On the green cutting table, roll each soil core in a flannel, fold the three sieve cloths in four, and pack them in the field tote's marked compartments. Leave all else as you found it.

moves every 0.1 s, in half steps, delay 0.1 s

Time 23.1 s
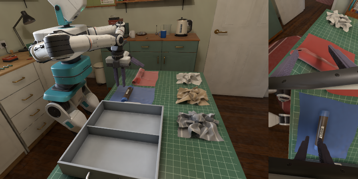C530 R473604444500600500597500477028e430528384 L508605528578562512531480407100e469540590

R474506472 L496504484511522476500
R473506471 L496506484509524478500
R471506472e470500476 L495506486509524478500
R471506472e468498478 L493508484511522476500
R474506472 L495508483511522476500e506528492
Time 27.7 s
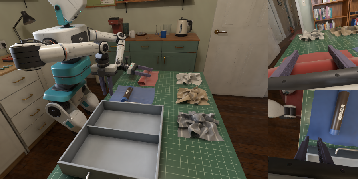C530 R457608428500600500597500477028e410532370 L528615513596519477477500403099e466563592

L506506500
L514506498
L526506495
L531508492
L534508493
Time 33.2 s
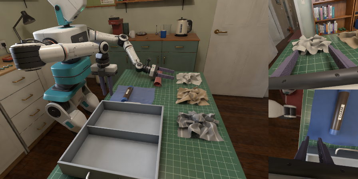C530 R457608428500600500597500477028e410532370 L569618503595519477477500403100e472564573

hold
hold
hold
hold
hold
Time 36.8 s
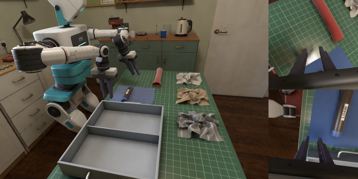C530 R456613428500600500597500477028e410534370 L498607492537592515579477443040e476546557

L433516475485478522495e500516497
R500502500 L433516475485476525500e499528496
R500502500 L433516475485476525500e499528499
R500504500 L436516475487478524500e498528504
R500504500 L448512480490482518500
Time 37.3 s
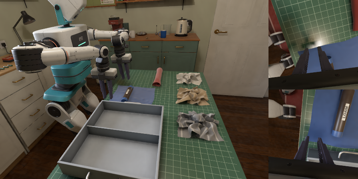C530 R456614428500600500597500477028e410534370 L478612484511599506594492467030e476551555

L464506488493488513500
L480504494496494507500
L494502497
hold
hold
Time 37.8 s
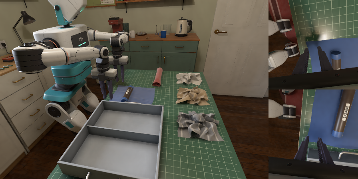C530 R456614428500600500597500477028e410534370 L469614481500600500597500477030e475555555

R500512500 L500512500
R500524500 L500524500
R500536500 L499536501
R500542500 L499542501
R500538500 L500538500
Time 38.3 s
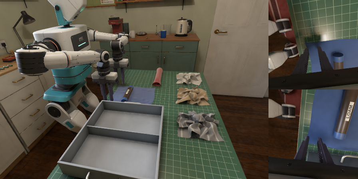C530 R456620428500600500597500477028e411536370 L469620481500600500597500477030e475558555

R500526500 L500526500
R500514500 L500516500
R500508500 L500508500
hold
L500502500500500500497
L500502500500500500496
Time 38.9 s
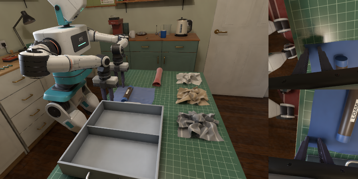C530 R456626428500600500597500477028e412539370 L469626481500600500597500477030e475561556

L500502500500500500508
hold
hold
hold
hold
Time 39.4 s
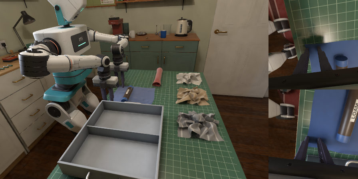C530 R456626428500600500597500477028e412539370 L469626481500600500597500477027e475561556

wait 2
R501504499500500500497 L501502501500500500497
R501504499500500500508
hold
R501504499500500500497
L501502499500500500497
hold
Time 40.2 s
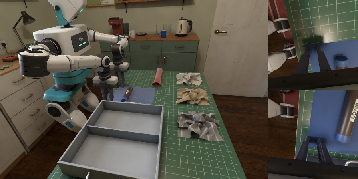C530 R456626428500600500597500477026e413539370 L469626481500600500597500477025e475561556

R500504500500500500508 L501502499500500500497
R500504500500500500508
R500504500500500500497 L501502501500500500497
hold
R500504500500500500497 L500502500500500500497
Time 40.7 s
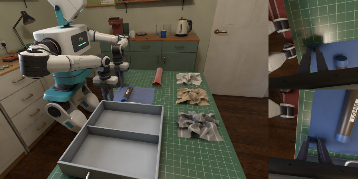C530 R456626428500600500597500477020e413539370 L469626481500600500597500477016e475561556

hold
R500504500500500500497 L500502500501500501497
hold
R500504497500500500497 L500502500500500500497
hold
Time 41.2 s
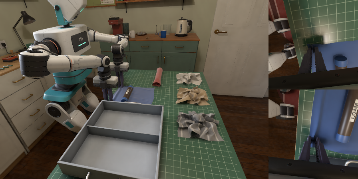C530 R456625428500600500597500477015e413539370 L469626481500600500597500477011e475561556

R500504500500500500497 L499502501500500500497
hold
R499504499500500500497
hold
R499504499500498500497
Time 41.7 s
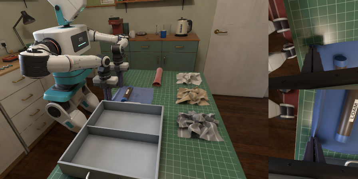C530 R456625428500600500597500476002e412539370 L469626481500600499597499477002e475561556

L499502501501500501508
L500502500
R501504499500500500508
L503502500
R503504497
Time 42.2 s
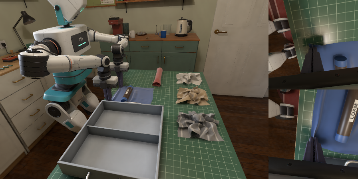C530 R456625428501600500597500477002e412539370 L469626481500600500597500477002e475561556

L504502499
R504504496
R506504497 L506502500
L507502499
R504504499
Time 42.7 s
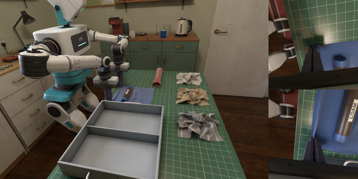C530 R457625428500600500597500477002e413539370 L470626481500600500597500477002e474561556

R506504497 L504502499
L506502500
L507502499
R504504499
R506504497 L506502497
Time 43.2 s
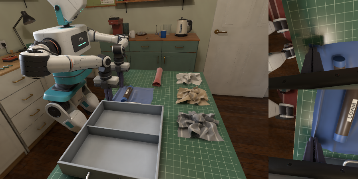C530 R458625428500600500597500477002e413539370 L471626480499600500597501477002e475561556

L507502499
R504504499
hold
R503504497 L504502499
hold
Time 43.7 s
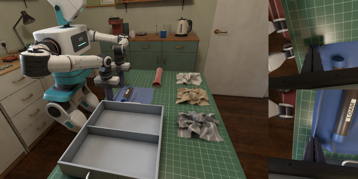C530 R458625427500600500597500477002e413539370 L471626480499600500597500477002e475561555

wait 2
R501496499499500501505 L503494500500500500505
R504488499 L504486499
R506476497500500500500 L506476497
R509468497e499482501 L507468499
R511468498e499478501 L511468498
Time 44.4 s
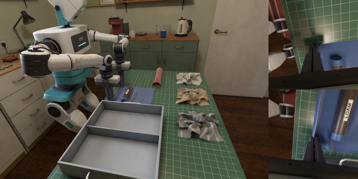C530 R459623427500600500597500477002e413538370 L472623480499600500597501477002e475560555

R516470496 L516470496
R519472493 L519472496
R521474494 L521474494
R524480494500500503500 L524480494501500501500
R529484492500500506500 L527484494501500504500
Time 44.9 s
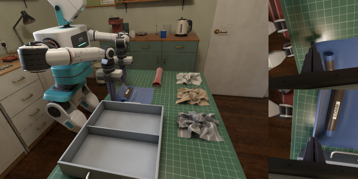C530 R464614426500600500597500477002e414534371 L477614479499600500597501477002e475555554

R531488492500500506500 L530486494501500504500
R530490494501500504500 L531490492501500504500
R530494494503500506500 L531494492503500506500
R531498492501500507500 L531498492501500507500
R531504492503500509500 L531504492501500507500
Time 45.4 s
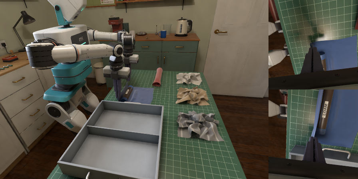C530 R472611424494600502597506477002e419533375 L485611477494600502597506477002e475553549

R530508491503500509500 L530508494503500509500
R527512491501500510500 L529512492503500509500
R527514494501500510500 L527514494503500509500
R527518494501500507500 L526518495503500509500
R524518494501500507500 L526518495501500507500
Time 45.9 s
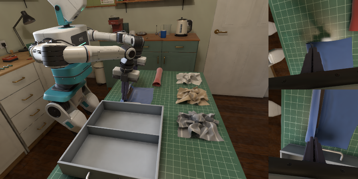C530 R480613422485599504596516477002e428535380 L493613475485599504596516477002e474553542

R520514495 L520516495501500504500
R516512496500500503500 L516512496500500503500
L507506499501500501500
hold
R499500499500500500500
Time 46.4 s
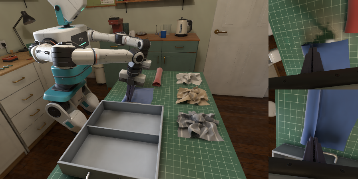C530 R485617421480598505595520478002e432538385 L498617474479598505595521477002e472554535

hold
R501500499501500501530 L503500500500500500530
R506500497 L506500497
R509500497 L509500497
R511500498 L511498498
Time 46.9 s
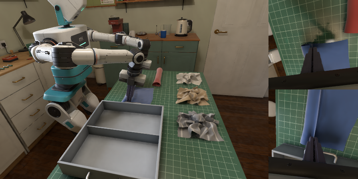C530 R486617421480598505595521478002e433538385 L498617474480598505595521477008e472554534

R514498498 L514498498
R514496498 L513498496
R510498499 L510498496
hold
R503500500
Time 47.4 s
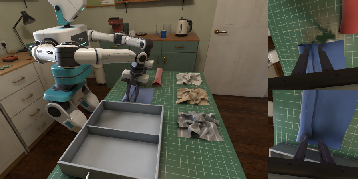C530 R489616420480598505595521478032e435538387 L501616473480598505595521477032e471553530

hold
hold
hold
hold
Le496520498
Le493532493
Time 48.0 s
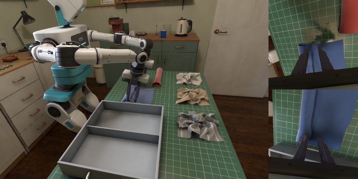C530 R489616420480598505595521478032e435538387 L502616473480598505595521477032e471553530

Le492530491
Le492524494
Le492522491
R500498500 L501498499500500500540e489522486
R500484500 L503490500501502499540e490512487
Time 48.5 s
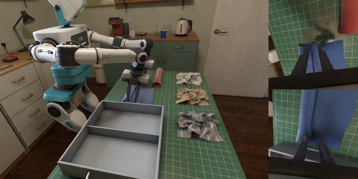C530 R489616420480598505595521478032e435538387 L502616473480598505595521477032e469560528

R503464500 L504476502502504496540e499496493
R509448495499504499500 L501464499503508492540
R516440488500510497500 L500460497506514486534
R519448479500520494500 L500470497509518480500
R523464472499528493500 L501486499511522479500
